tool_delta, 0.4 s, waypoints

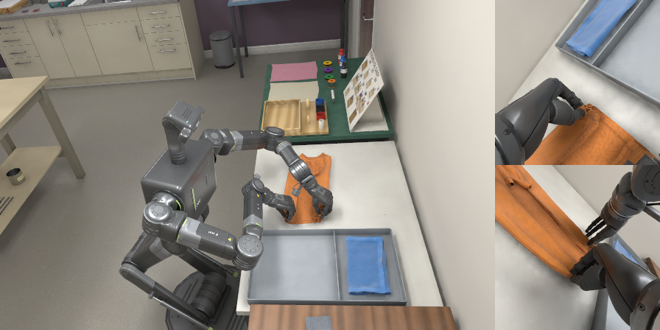R 3 1275 1273, 10 99 1, 99 -10 9, 0, tips 14 38 125, 21 51 126, 3 50 125, -12 47 122, -28 49 109. L 147 1277 1260, -7 100 3, -90 -8 42, 0, tips 15 -39 125, 21 -53 126, 8 -51 126, -13 -47 122, -28 -49 109. Base. Camera 1305, -8 61 79, 99 13 0

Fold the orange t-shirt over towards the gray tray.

R494497470505501500500t506538481i497478489m501490495r500500500l500501500 L509501470503499499500t505463481i498524489m498512493r500499500l500500500 B500500500
